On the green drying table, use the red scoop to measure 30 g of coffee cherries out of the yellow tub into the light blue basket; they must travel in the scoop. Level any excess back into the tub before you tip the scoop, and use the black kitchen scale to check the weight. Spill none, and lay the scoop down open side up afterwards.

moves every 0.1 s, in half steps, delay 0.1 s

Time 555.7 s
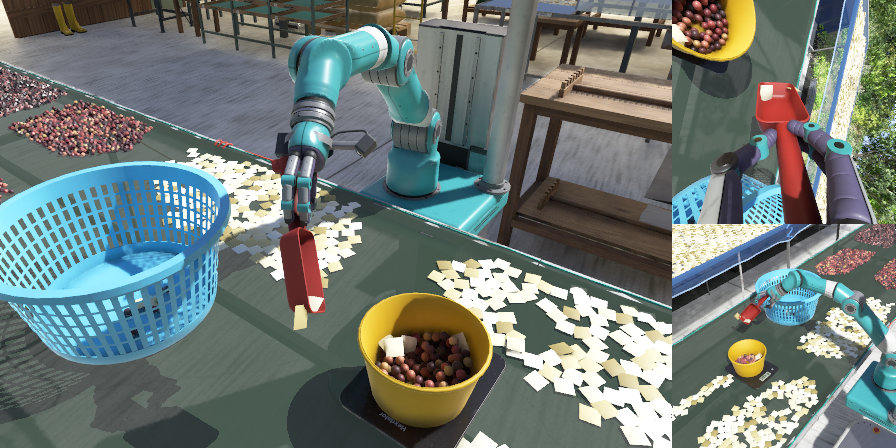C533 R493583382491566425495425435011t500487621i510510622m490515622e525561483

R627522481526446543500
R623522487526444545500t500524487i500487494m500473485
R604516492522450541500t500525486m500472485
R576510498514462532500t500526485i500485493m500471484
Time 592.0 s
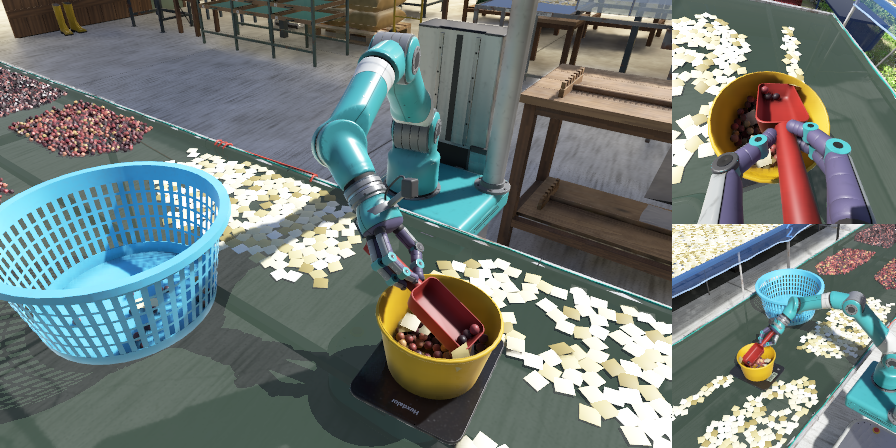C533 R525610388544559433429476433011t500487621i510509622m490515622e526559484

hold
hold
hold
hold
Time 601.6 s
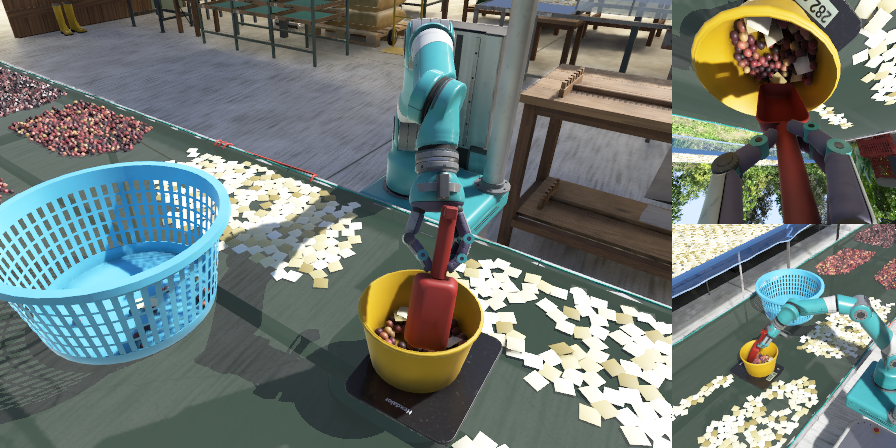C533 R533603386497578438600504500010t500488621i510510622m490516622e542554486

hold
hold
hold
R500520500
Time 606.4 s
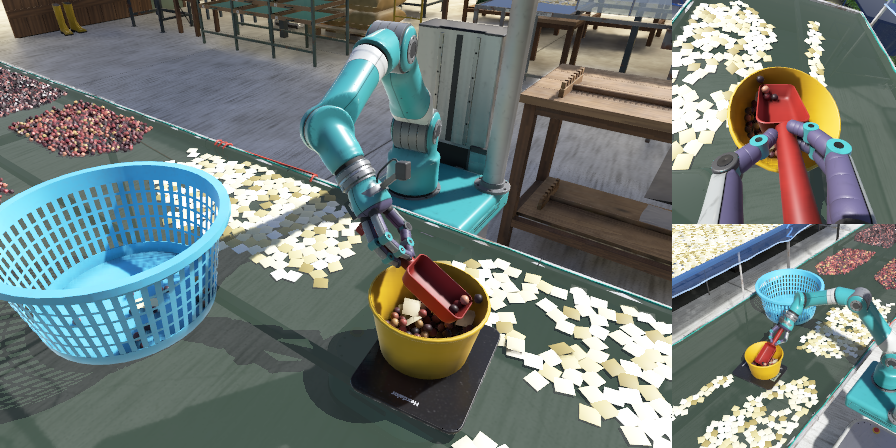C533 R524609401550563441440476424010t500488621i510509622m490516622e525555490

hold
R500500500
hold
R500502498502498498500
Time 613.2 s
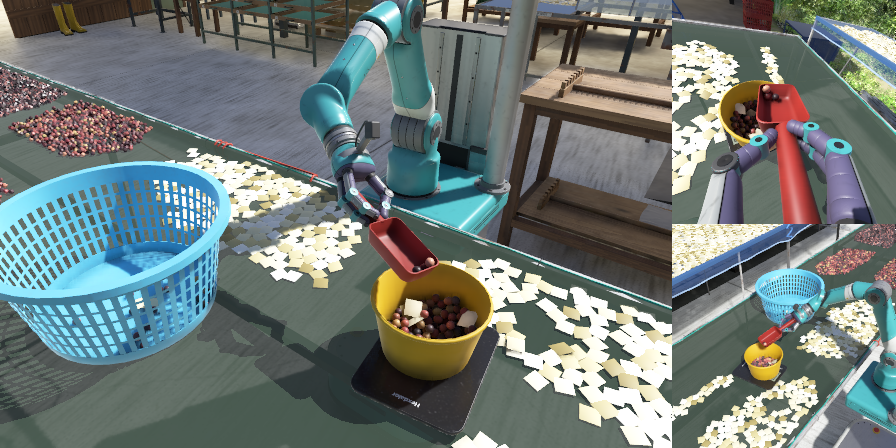C533 R509594410530545416416471454010t500488621i510509622m490516622e529545507

R397440502501532508500t500520489i500492497m500473485
R392448505501536506500t500523487i500490496m500471484
R388456507501538504500t500526484i500487494m500470482
R386462509500538502500
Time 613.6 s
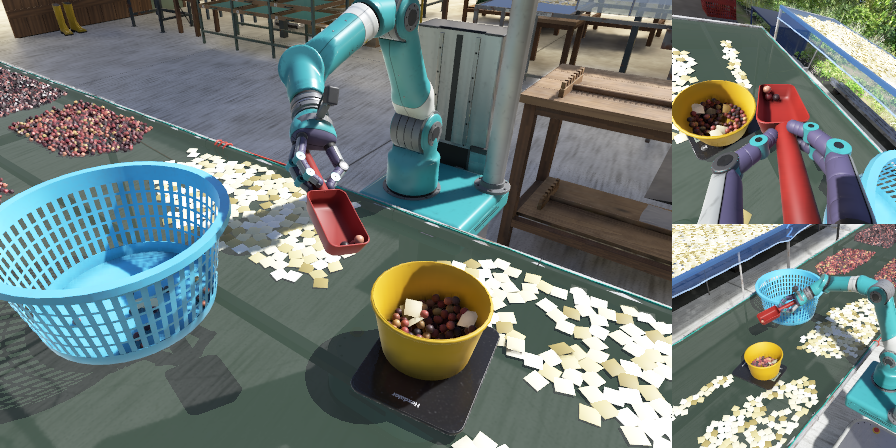C533 R487582410508546412409466474010t500488621i510509622m490516622e526546508

R387468513500538500500
R383474518498538500500t500525485
R382480520498540500500
R382486524498540498500
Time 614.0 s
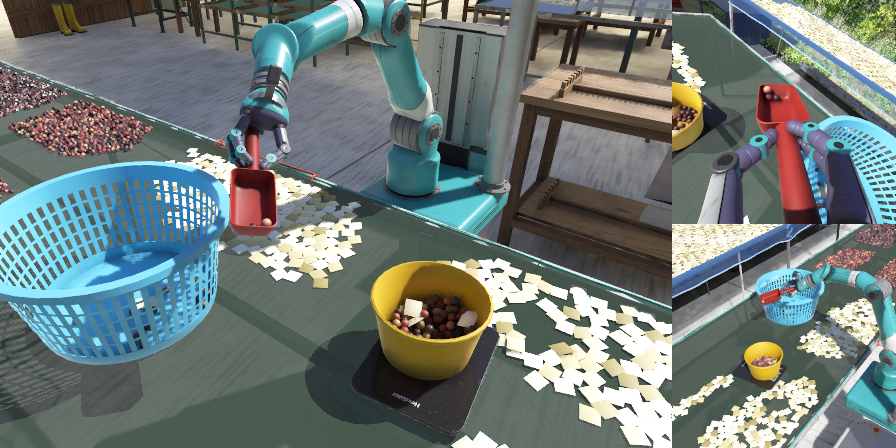C533 R463575414484546413406466499010t500488621i510509622m490516622e520548507

R385492528496538499500
R385500532495538497500
R386510534495538497500
R388522535495538497500
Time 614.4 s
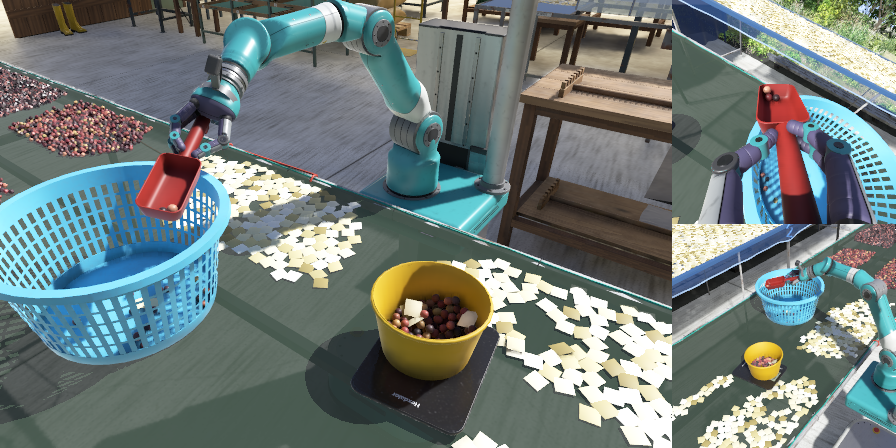C533 R439574420463545419408469525010t500488621i510509622m490516622e511553505

R390534537495536495500
R400554534497532492500
R411570528501526490500
R436572519503518492500
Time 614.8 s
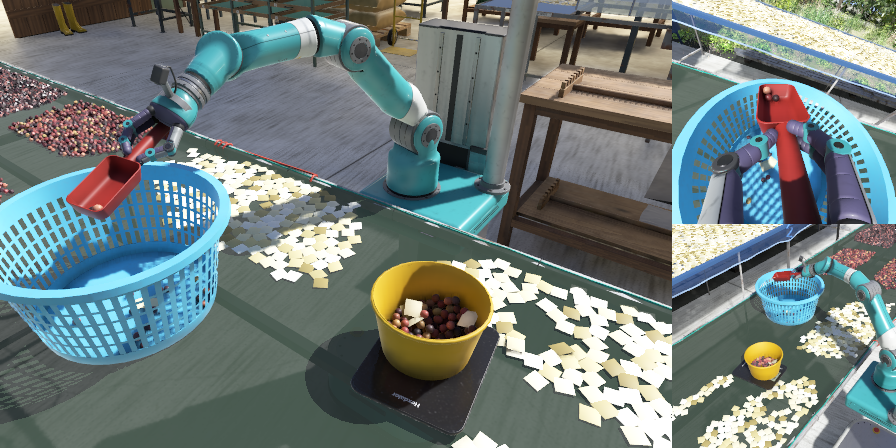C533 R417582427447545429415474546010t500488621i510509622m490516622e501562502

R459562514505510495500
R483538506516494514500t500523487i500490496m500471484
R494514501531476534500t500518491i500495498m500475487
R500502500546460554500t500517492
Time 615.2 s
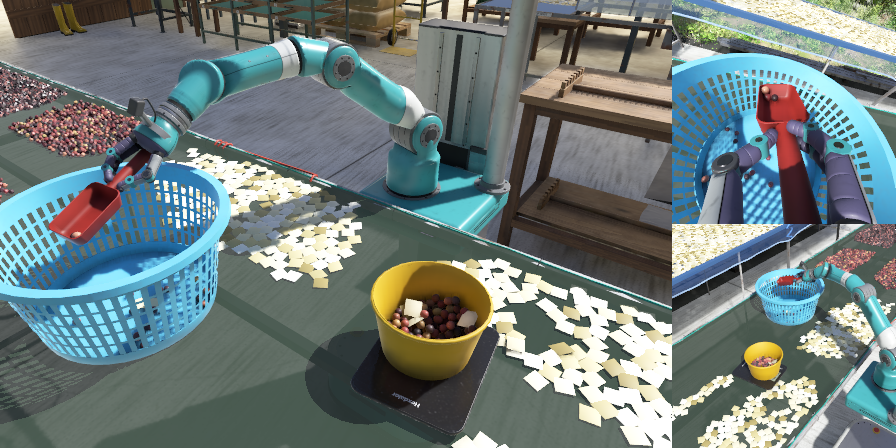C533 R409593430444549433417467545010t500488621i510509622m490516622e498566501

R500500500558450569500t500519491i500494498
R500500500563446574500t500522488i500491496m500472484
R502500500563446574500t500525486i500489495m500470483
R500500500560448571500t500526485i500488495m500470482
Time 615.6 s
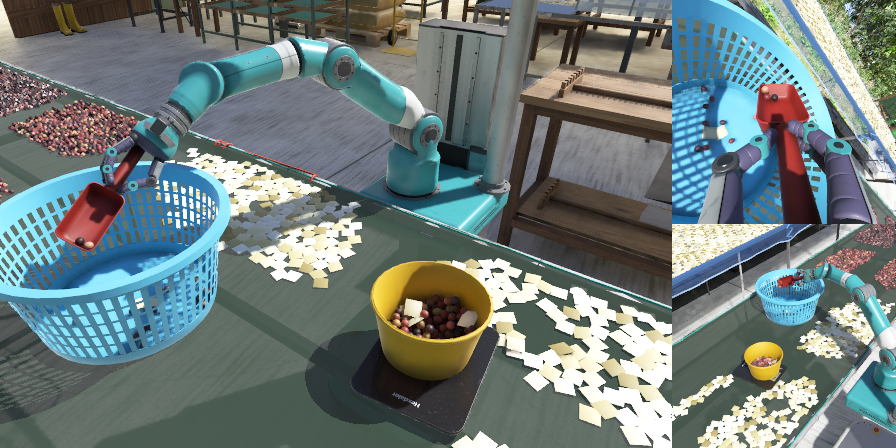C533 R409593430444549434438422495010t500488621i510509622m490516622e498566501

R500498500555450565500
R500500500551454560500
R500500500546458554500
R500500500541464549500
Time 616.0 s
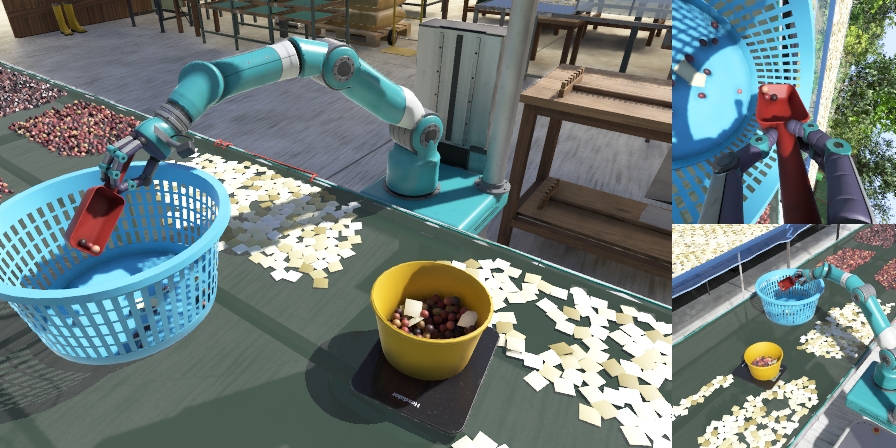C533 R409593430444549433487415449010t500488621i510509622m490516622e498566501

R500500500536468544500
R500500500531472538500
R500498500526478531500t500523486i500490495m500471483
R500500500522482525500t500518491i500495498m500475487
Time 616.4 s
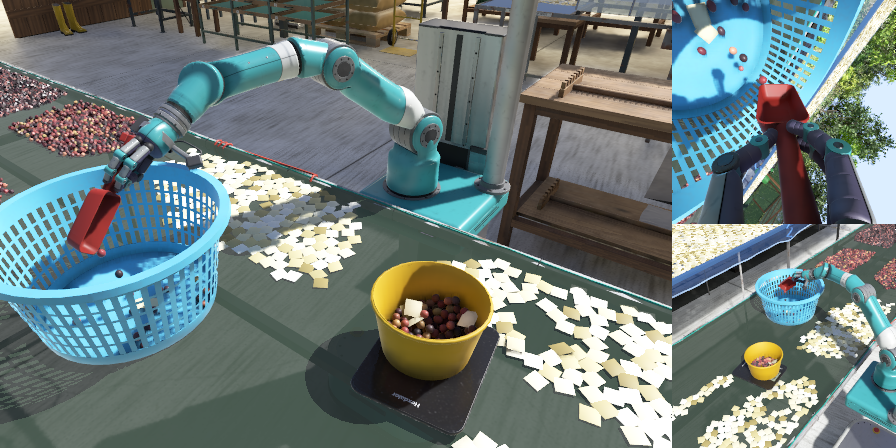C533 R409593430444549433523432430010t500488621i510509622m490516622e498566501

R500500500515486518500t500517492
R500500500508492511500
hold
hold
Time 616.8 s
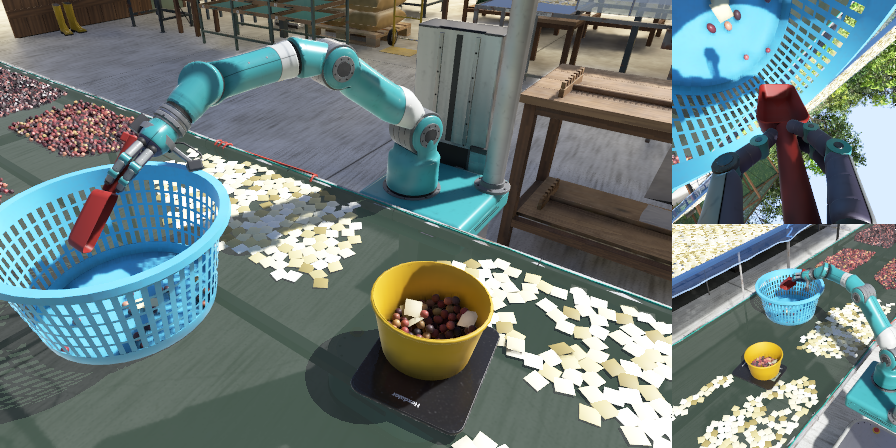C533 R409593429444549433537442427010t500488621i510509622m490516622e498566501

hold
R511476492486510486500
R524452485470520472500
R543430474453528454500
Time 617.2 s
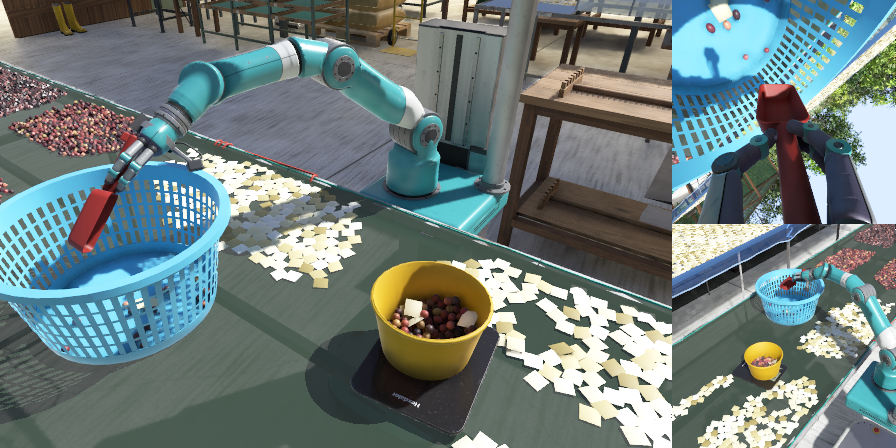C533 R411590428444548433529435430010t500488621i510509622m490516622e499565501

R556422466442534443500t500519490i500494497m500474486
R573428460443534435500t500522488i500491497m500472485
R589446456448532430500t500525486i500489495m500471483
R603468454456528429500t500526485i500488495m500470482
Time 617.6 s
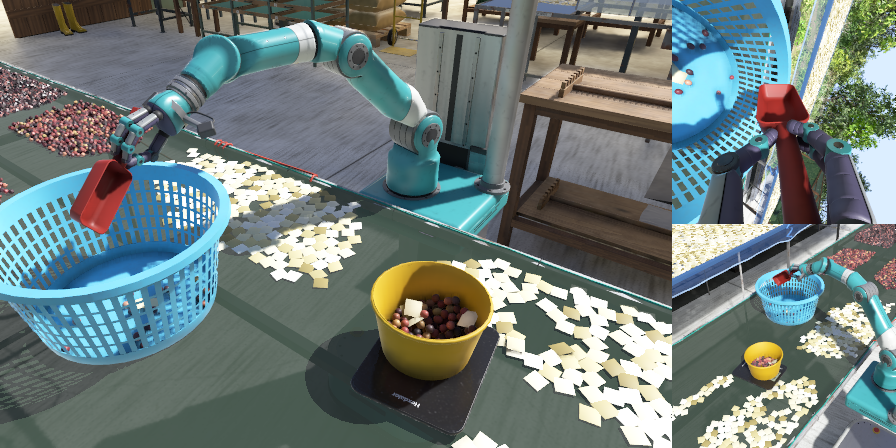C533 R424575421447544428484411458010t500488621i510509622m490516622e508558501

R613488454464526430500t500526484
R620502460475522433500
R623514467481522436500
R622522477488520441500
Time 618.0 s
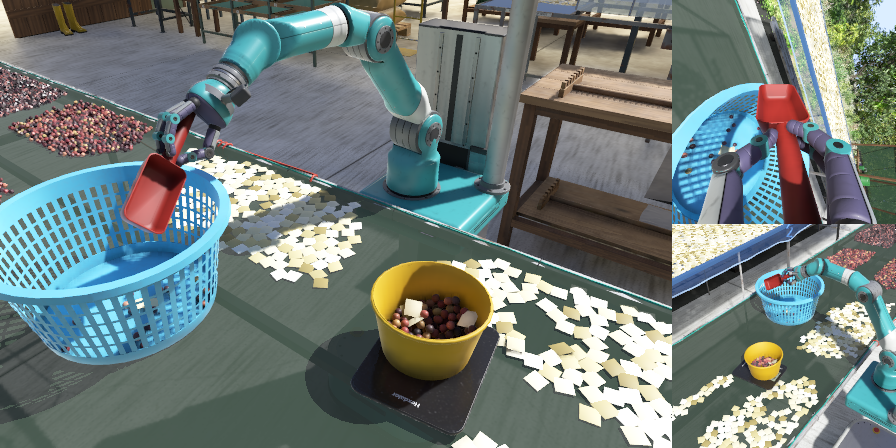C533 R447574412456551426437424485010t500488621i510509622m490516622e519551501

R623526485494520444500
R623530495499522450500
R622532504504524453500
R619532516506524457500
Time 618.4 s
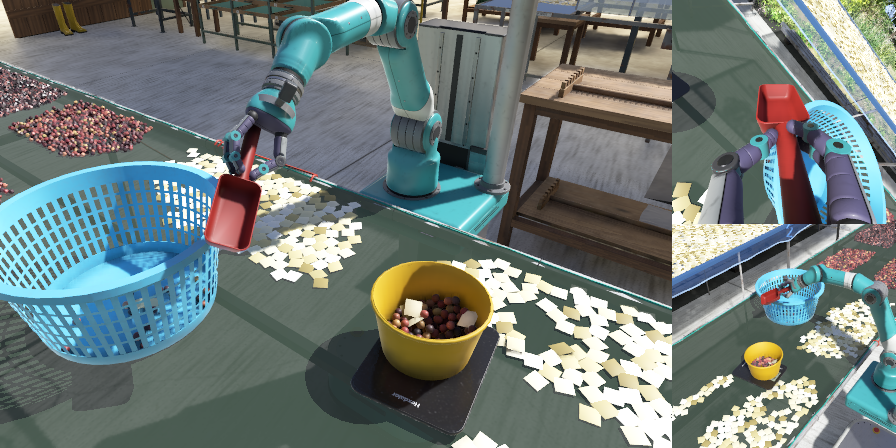C533 R473580410466562430412452500010t500488621i510509622m490516622e530546505

R617530529509526460500
R615528543510530466500
R612526553512532472500
R608522564513536478500
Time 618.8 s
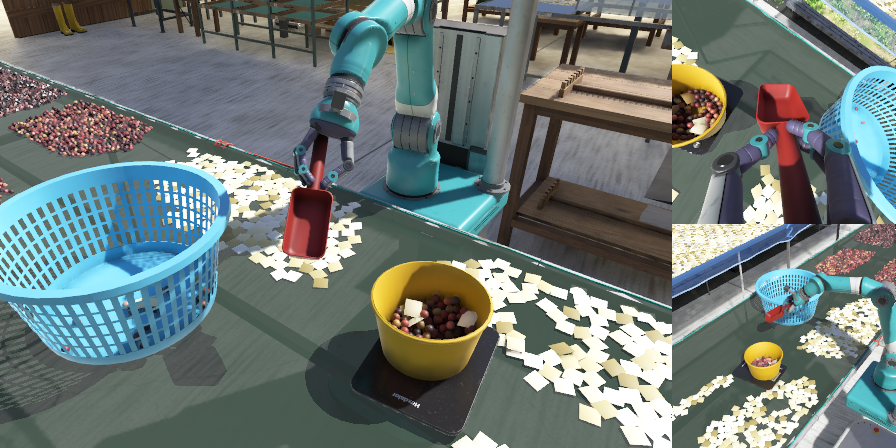C533 R497586417470574440405475516010t500488621i510509622m490516622e540541513

R603518573512540486500
R602514579510544497500
R603510575505544505500
R610512554499538508500
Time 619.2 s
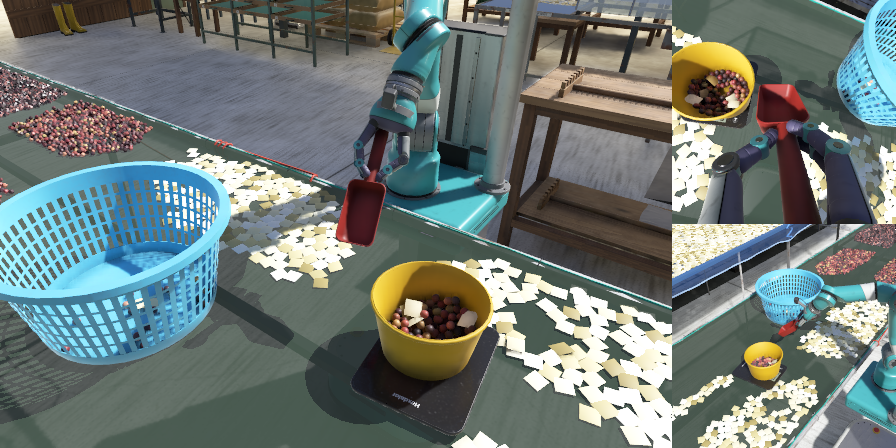C533 R519590432460580455411479541010t500488621i510509622m490516622e547539524

R617518530495530509500
R623530512495518507500
R623540501497510505500
R616556492498504502500
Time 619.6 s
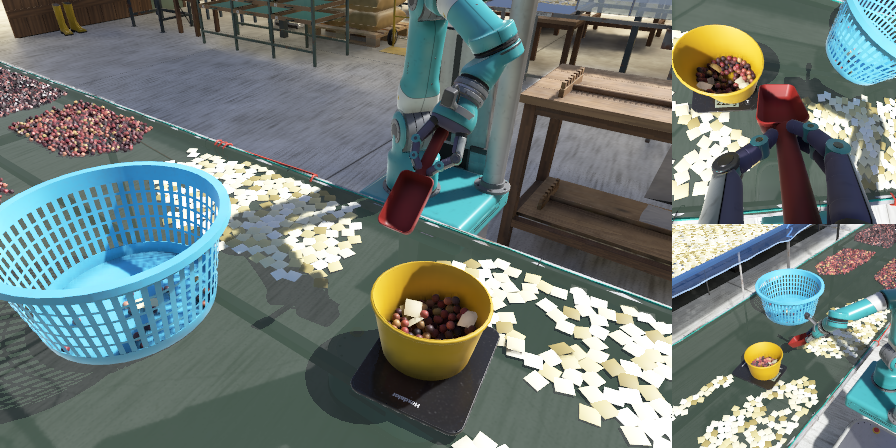C533 R543594438448575460422476557010t500488621i510509622m490516622e551540521

R606568481498500500500
R584586466498498500500
R561596455
R536590455500498498500
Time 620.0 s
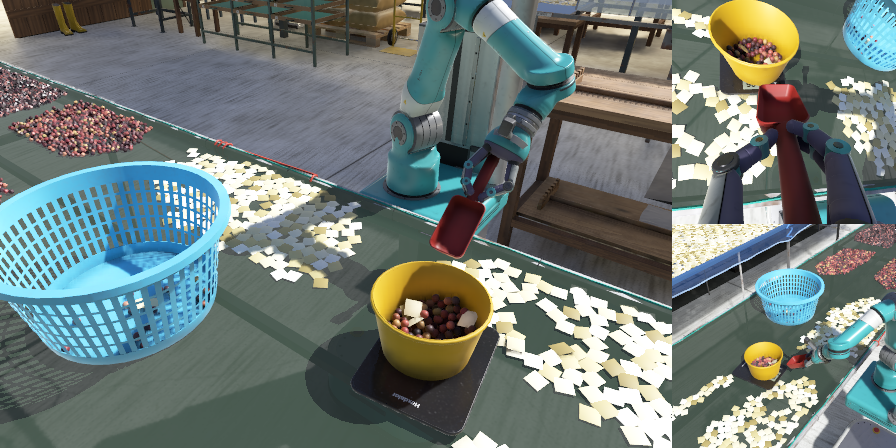C533 R562609434446573459423475558010t500488621i510509622m490516622e562544507

R519572463502496498500
R506540481
R501516494
Rt500523487i500489495m500471483
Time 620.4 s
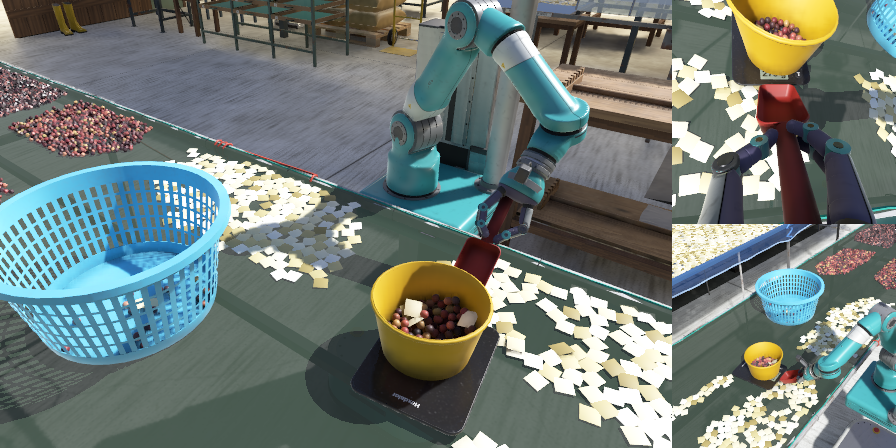C533 R566621428447574459422476557010t500488621i510509622m490516622e565548501

Rt500517492i500494498m500475487
Ri500495498
hold
R497502496500502498500
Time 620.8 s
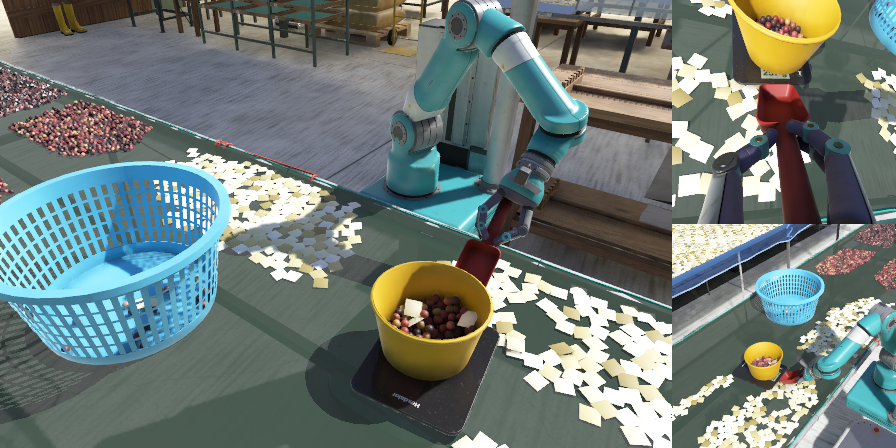C533 R566621428447574459421476557010t500488621i510509622m490516622e565548501

R495506491499506494500
R492510483497508490500
R489514479496510488500
R487514478497510490500
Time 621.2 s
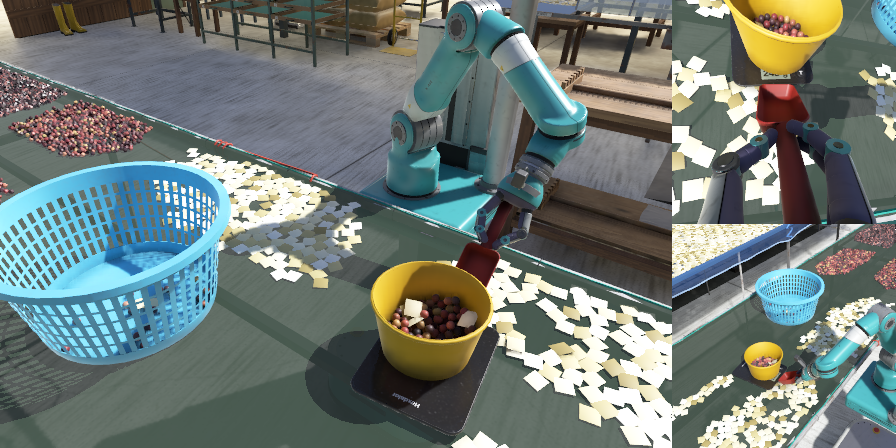C533 R565623425449576460423480560010t500488621i510509622m490516622e565549498

R485508476499506494500
R483502476
R480500474
R480502472
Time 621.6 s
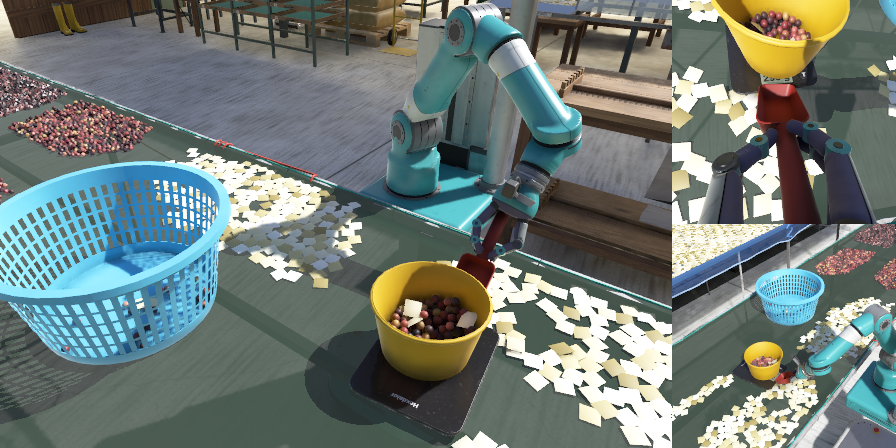C533 R562624420451578461424484563010t500488621i510509622m490516622e564550495

R480502472
R480500474
R480500472t500520490i500493497m500473486
R480502474m500474486
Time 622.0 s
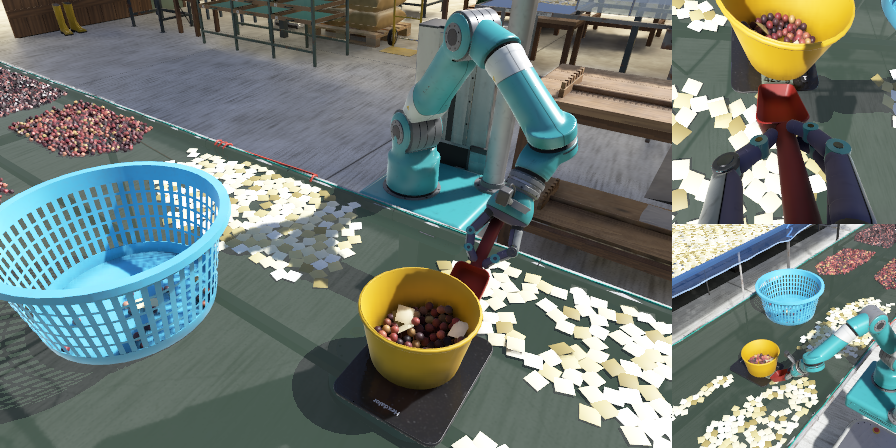C533 R558624415451578461424484563010t500488621i510509622m490516622e563552492

R483502478t500517492i500495498m500476487
R491492491t500518490i500494497m500475486
R504474514
R509448533502498498500t500517492i500495498m500475487
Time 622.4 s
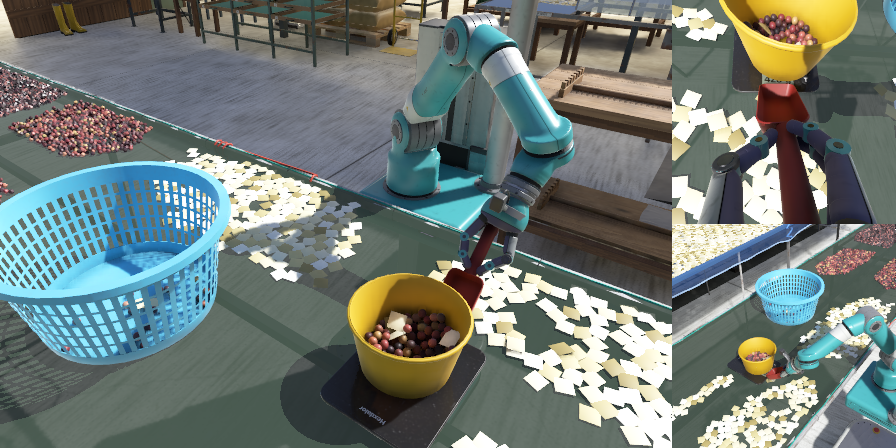C533 R555623412451578461424483563010t500488621i510509622m490516622e562552491

R502420542505494495500
R484402532509490495500t500519491i500494498
R466394515515486492500t500522488i500491496m500472485
R454394500517478492500t500524486i500489495m500471483
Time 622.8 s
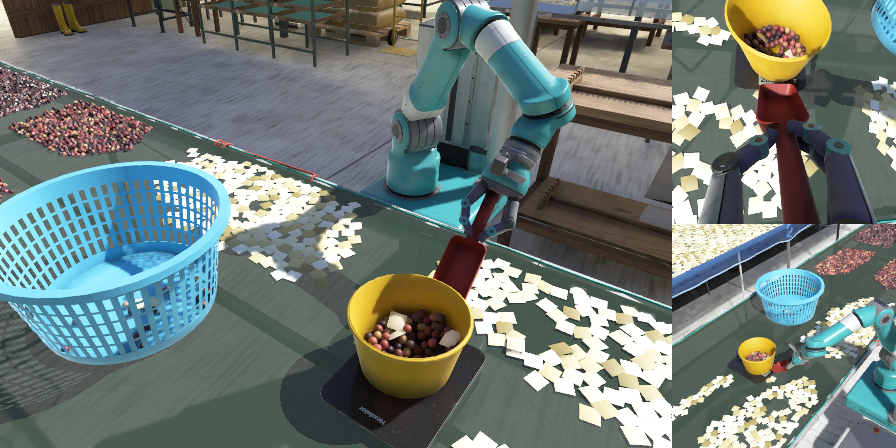C533 R554606419455581462421483558010t500488621i510509622m490516622e557546501

R446398491517468490500t500526485i500488494m500470482
R446406485515456492500
R447416479513446494500
R450430474510438499500
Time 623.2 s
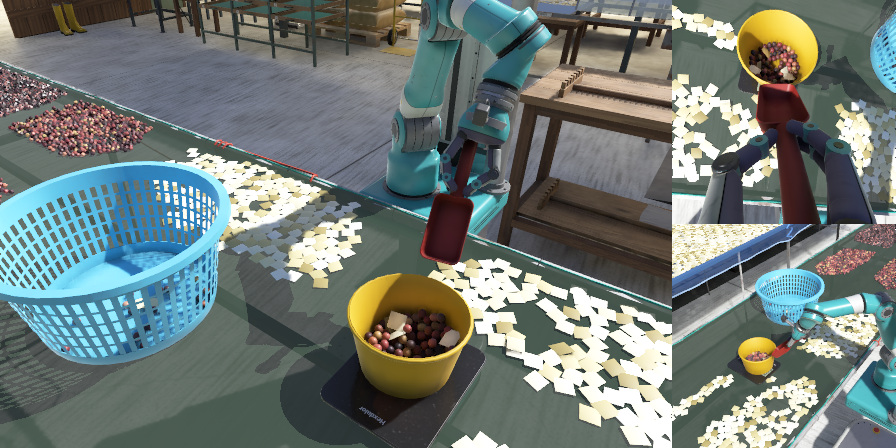C533 R544586417471588463408484535010t500488621i510509622m490516622e550545502

R452446470505432503500
R453464464501426508500
R450480456500420514500
R445498451496418519500
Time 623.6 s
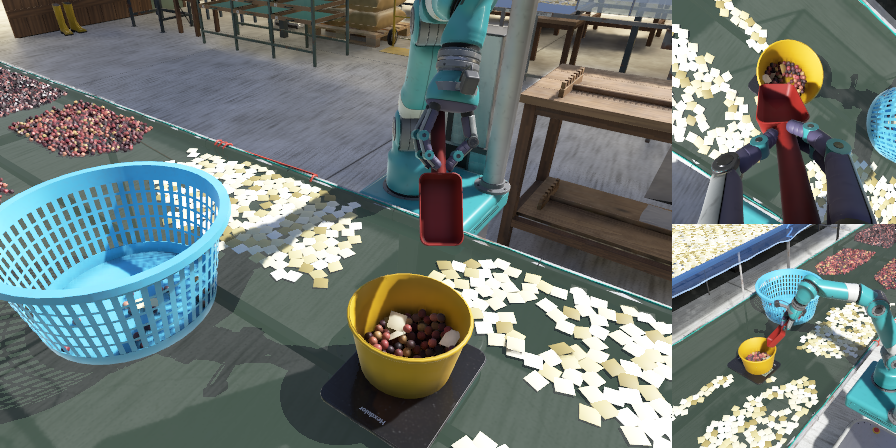C533 R534576410489589456403481486010t500488621i510509622m490516622e544548496

R440514446493416523500
R434530442490418528500
R427544441488418530500
R428550445488424530500
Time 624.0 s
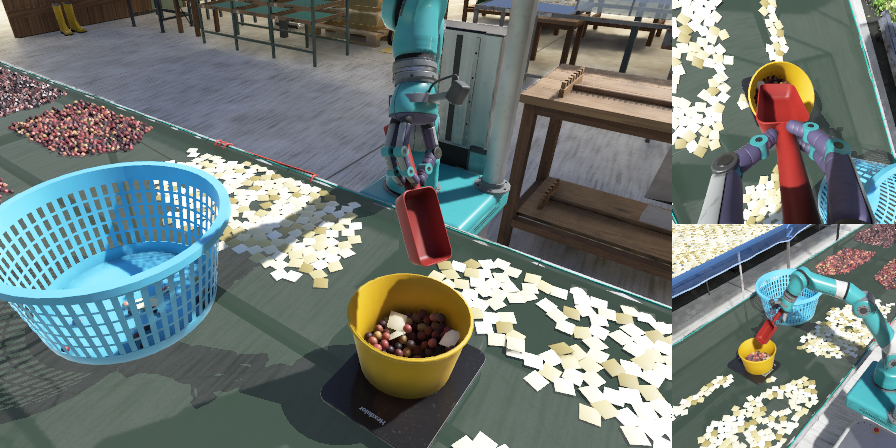C533 R522580399502586449431465437010t500488621i510509622m490516622e534555486

R438544458487440526500
R458530473490460517500t500524487i500489495m500471483
R482514488493480509500t500518491i500494497m500475486
R495504497t500517492i500495498m500475487
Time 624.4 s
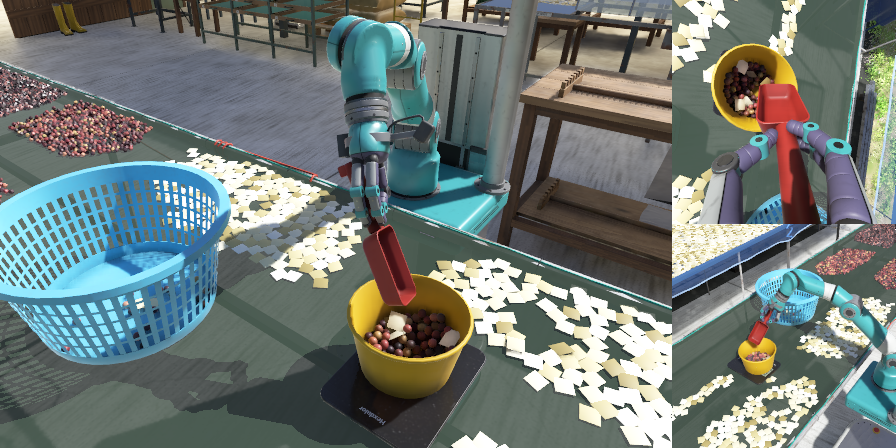C533 R511588391509583445465451420010t500488621i510509622m490516622e528562480

hold
hold
hold
hold
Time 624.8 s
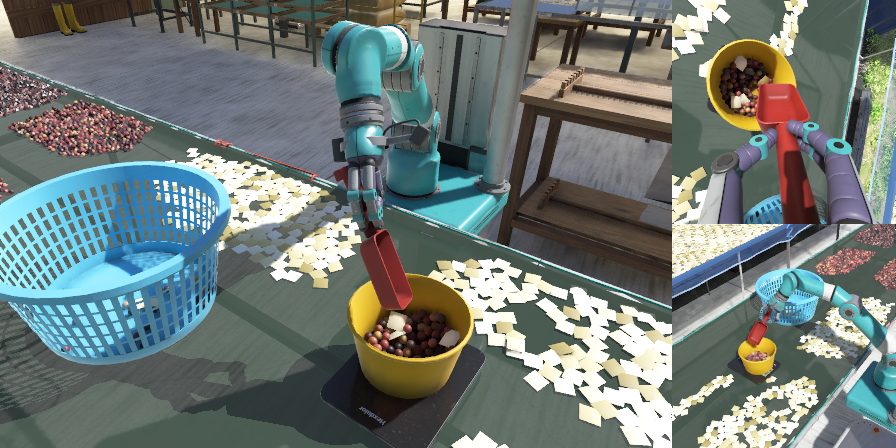C533 R511588391509583445466450420010t500488621i510509622m490516622e528562481

hold
R515498492502480528500
R528498486501458554500
R540500480503446566500
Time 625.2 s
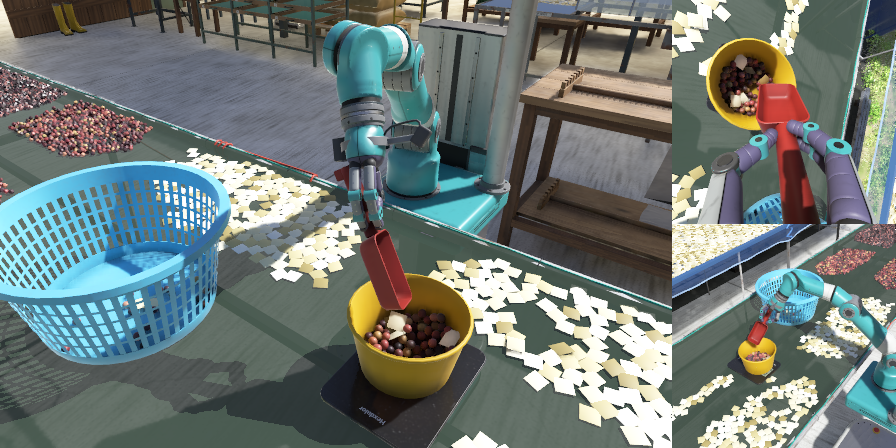C533 R512588390504584446480447417010t500488621i510509622m490516622e531562480

R540504482507444566500t500519490i500494497
R540508480509442563500t500517491i500495498
R540512480510442559500t500520490i500492497m500473486
R538518483513442553500t500523487i500490496m500471484
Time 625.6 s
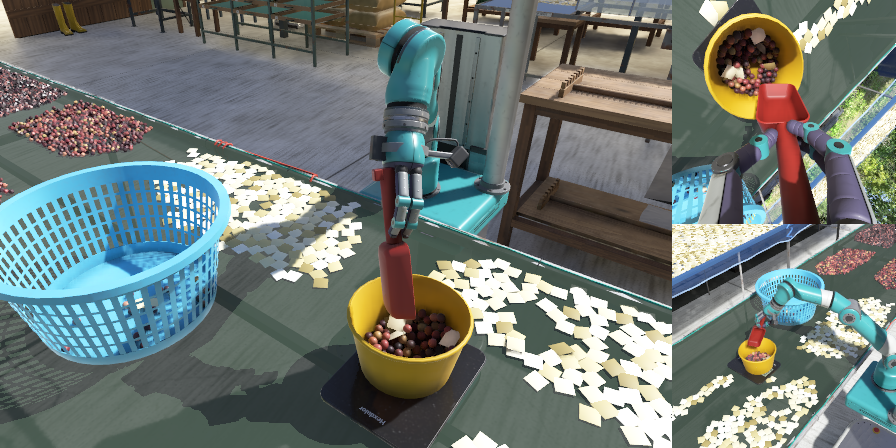C533 R520589386487584448538455419010t500488621i510509622m490516622e539563477

R534522485514440546500t500520490i500492497m500473486
R528528486516436542500t500519491i500494498m500474487
R523530491515432536500t500517492i500495498m500476487
R516530496512428529500t500519490i500494497m500474486
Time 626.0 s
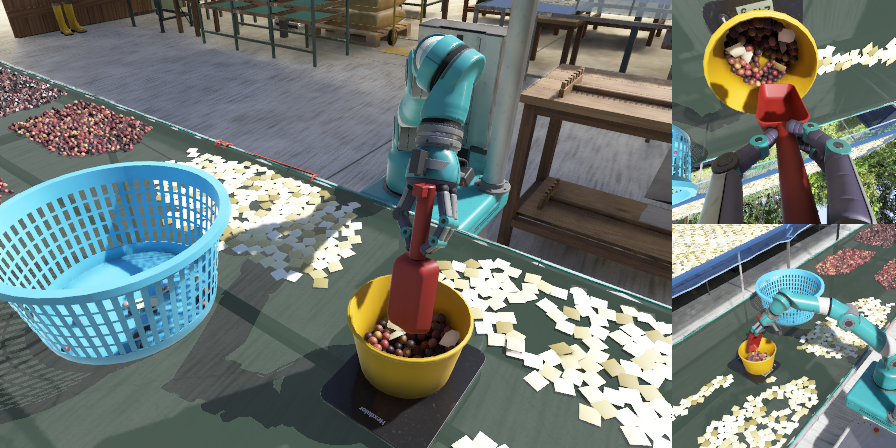C533 R527594383482584449580483443010t500488621i510509622m490516622e543564475

R508530501507428521500t500522488i500491496m500472485
R501532510498436514500t500524486i500489495m500470483
R496536517491450509500t500526485i500488494m500470482
R494542517490466503500
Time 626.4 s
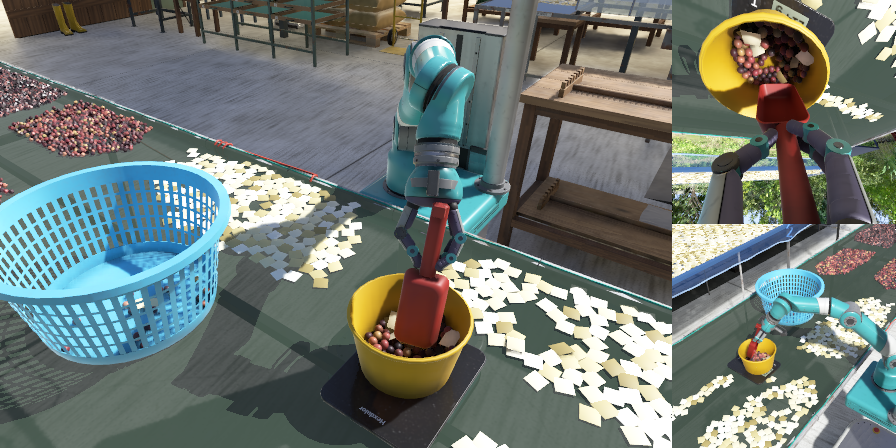C533 R529601383495583445599497486010t500488621i510509622m490516622e540559481

R495546511494480501500t500525485
R497544505496486501500t500520489i500492496m500473485
R496532503500490500500t500517492i500495498m500475487
R495512497518490498500
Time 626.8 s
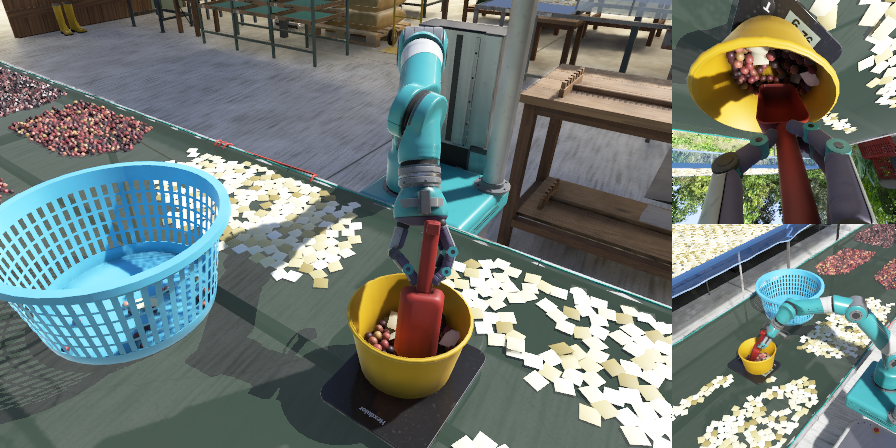C533 R528610385502581441600498501010t500488621i510509622m490516622e538557483

R495496493534490495500
R496494503536492495500
R495492521529496494500t500520490i500492497m500473486
R491484540521496491500t500519490i500493497m500474486
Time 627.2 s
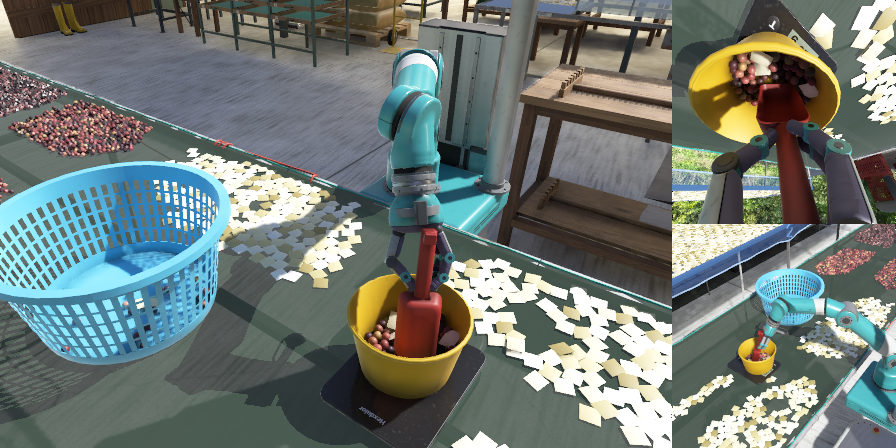C533 R527610386508591459600495507010t500488621i510509622m490516622e535568473

R488482544517498490500t500517491i500495498m500475487
R492486531511498492500
Ri500496499
R500500502
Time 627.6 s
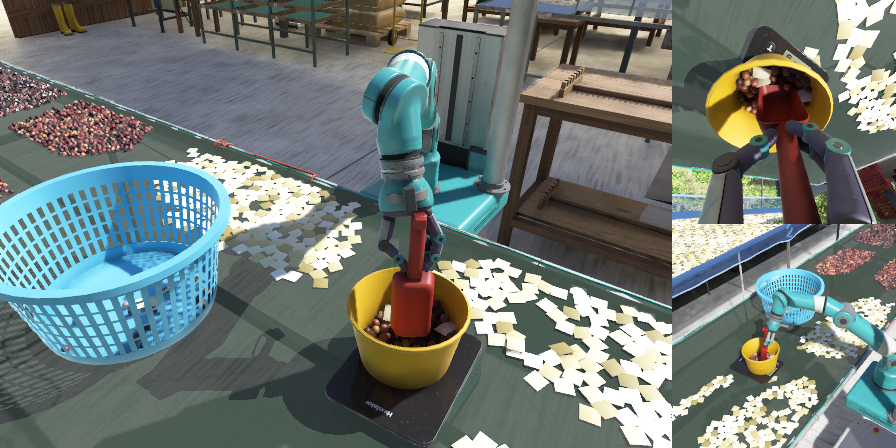C533 R526607393513594468599488508010t500488621i510508622m490516622e533568473

hold
hold
hold
hold
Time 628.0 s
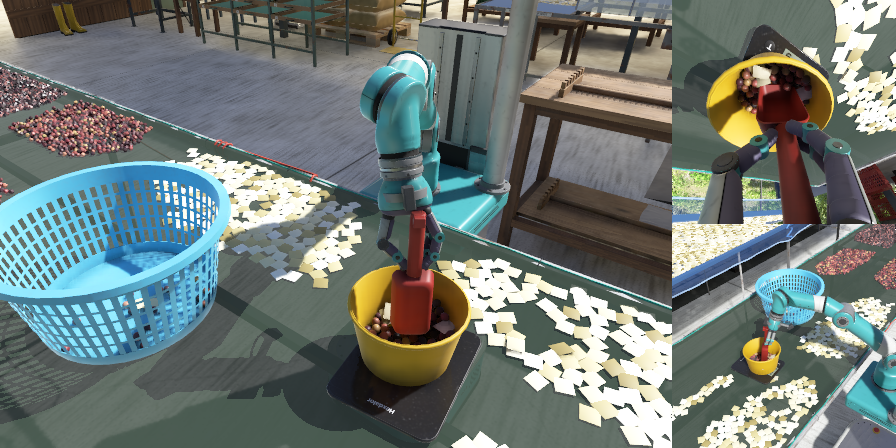C533 R526607393513594468599488508010t500488621i510508622m490516622e533568473

hold
hold
hold
hold
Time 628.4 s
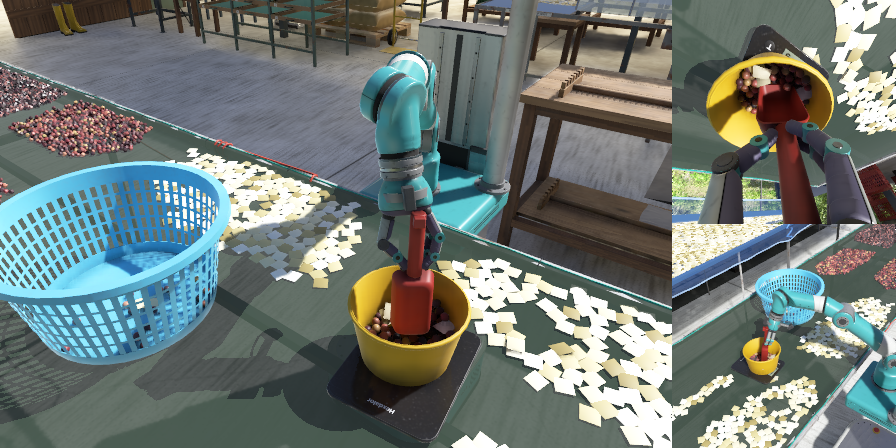C533 R526607393513594468599488508010t500488621i510508622m490516622e533568473

hold
hold
hold
hold
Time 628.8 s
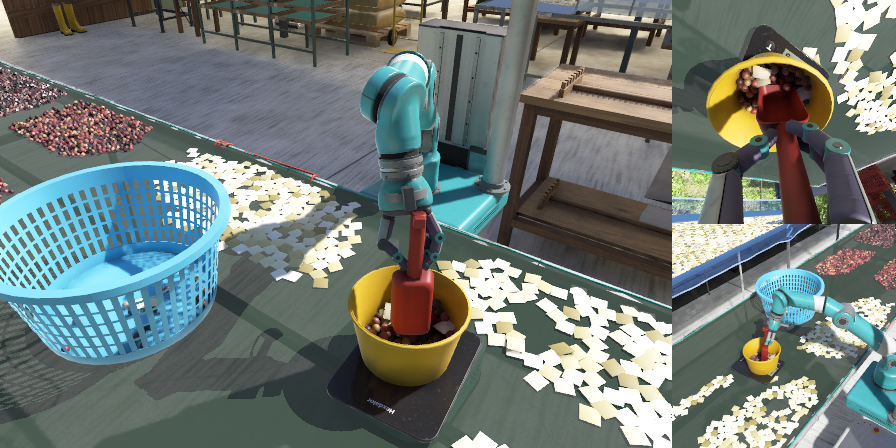C533 R526607393513594468599488508010t500488621i510508622m490516622e533568473

hold
hold
hold
hold
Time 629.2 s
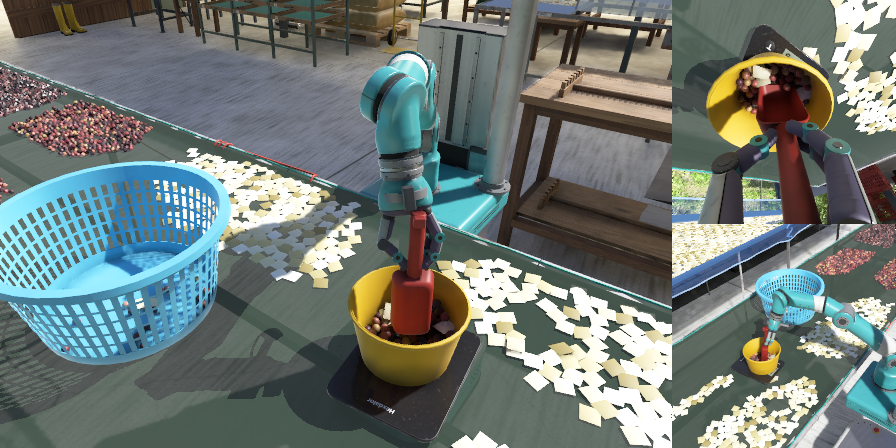C533 R526607393513594468599488508010t500488621i510508622m490516622e533568473

hold
hold
hold
hold
